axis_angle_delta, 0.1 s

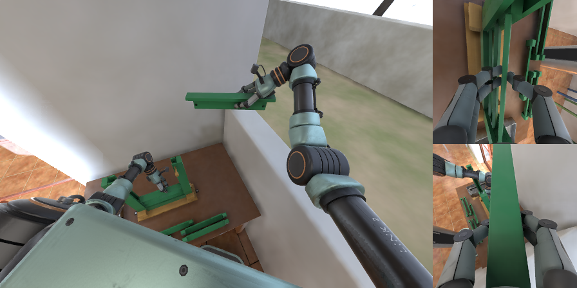R 620 88 649, -15 73 -66, 98 21 1, 14, tips 0 -15 145, 12 16 146, -12 16 146. L 365 410 155, -20 -41 -89, -70 -57 42, 2, tips 0 10 145, 12 -10 146, -12 -9 146. Base. Head 17 50. Camera 129 25 980, 61 19 -77, 29 -96 0

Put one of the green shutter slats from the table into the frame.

right position: 0.0 0.0 0.1; rotation: 0.99 0.05 -0.10 0.1; gripper: 0.0; thumb: 0.0 2.0 -0.9; index: 0.0 -1.7 -0.7; middle: 0.0 -1.5 -0.6
left position: -0.1 0.0 0.1; rotation: 0.77 0.46 0.44 0.1; gripper: 0.0; thumb: 0.0 -1.9 -1.1; index: 0.0 1.5 -0.8; middle: 0.0 1.8 -0.9
base: 0.0 0.0 0.0
